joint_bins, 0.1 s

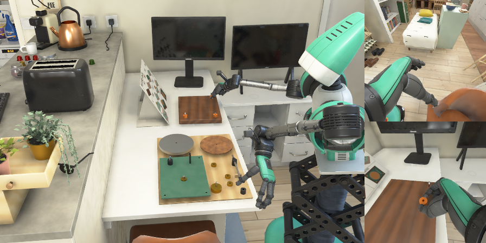R joints 29 56 -11 80 18 -59 106, 609 -590 95, 62 6 -79, 8 -100 -1, 9, tips 15 31 124, 15 64 125, 7 45 63, -10 43 56, -22 42 51. L joints 0 126 1 144 -103 96 24, 347 412 215, 50 35 -79, 65 -76 7, 96, tips 15 12 123, 21 -106 124, 4 -106 125, -13 -107 122, -28 -104 102. Torso joints 206. Base. Camera 359 1374 1034, 19 -85 -49, -98 -21 -2

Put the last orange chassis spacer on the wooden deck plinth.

142 124 125 106 127 135 119 0 128 128 128 128 128 128 128 128 128 128 128 128 128 128 128 128 128 128 128 128 128 128 255 128 128 128 128 128 128 128 128 128 128 128 128 128 128 128 128 128 128 128
